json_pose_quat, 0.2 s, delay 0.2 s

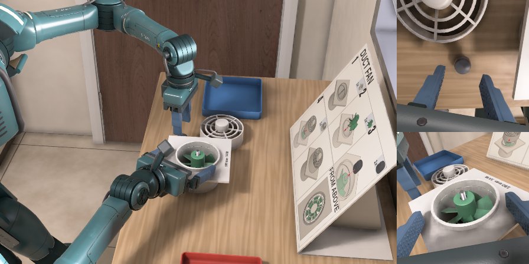R 504 38 79, 52 81 -28, 84 -54 0, 110. L 482 205 57, 1 0 -100, -32 -95 0, 48. Base. Camera 546 -974 941, -2 79 -61, 100 3 1
{"right": {"position": [0.504, 0.038, 0.079], "rotation": [0.287, -0.702, -0.384, -0.526], "gripper": 0.110}, "left": {"position": [0.482, 0.205, 0.057], "rotation": [0.001, 0.986, -0.164, 0.007], "gripper": 0.048}, "base": [0.000, 0.000, 0.000]}

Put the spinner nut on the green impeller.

{"right": {"position": [0.504, 0.036, 0.062], "rotation": [0.277, -0.716, -0.390, -0.509]}, "left": {"position": [0.484, 0.205, 0.053], "rotation": [-0.002, 0.986, -0.166, 0.003]}}
